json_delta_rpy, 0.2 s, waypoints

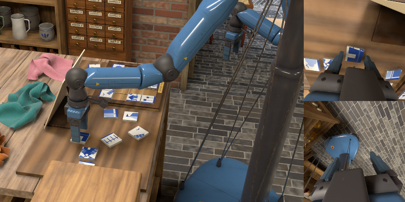R 220 -231 61, 0 0 -100, 0 -100 0, 94. L 381 654 45, 0 0 -100, 39 -92 0, 66. Base. Camera -465 1496 983, 45 -70 -56, -82 -57 5

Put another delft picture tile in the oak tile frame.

{"right": {"position": {"x": -0.1, "y": 0.1, "z": 0.0}}, "left": {"position": {"x": 0.2, "y": 0.2, "z": -9.6}, "rotation": {"roll": 0.0, "pitch": 0.0, "yaw": -0.2}}, "base": {"forward": 0.1, "left": -0.2, "turn_left": 0.0}}
